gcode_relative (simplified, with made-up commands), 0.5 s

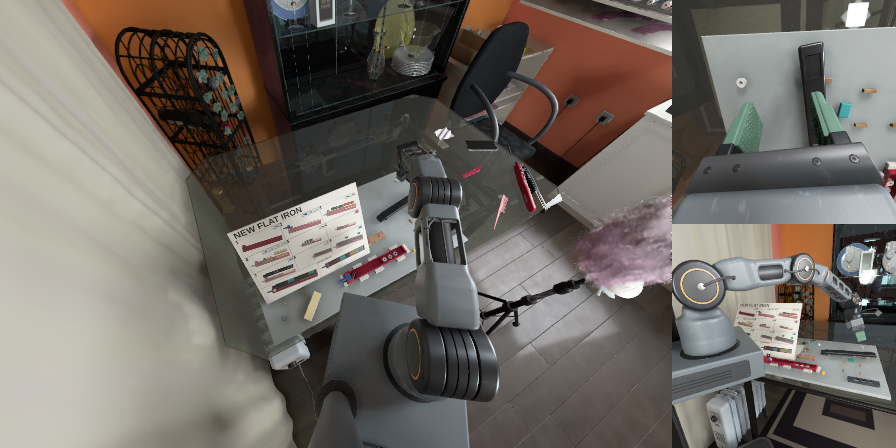R 725 21 107, 25 -23 -94, -67 -74 0, 59. Base. Head 12 58. Camera 3 181 828, 52 11 -85, 21 -98 0

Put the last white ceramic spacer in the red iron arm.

M100 (base) 82.6 1.3 1.8
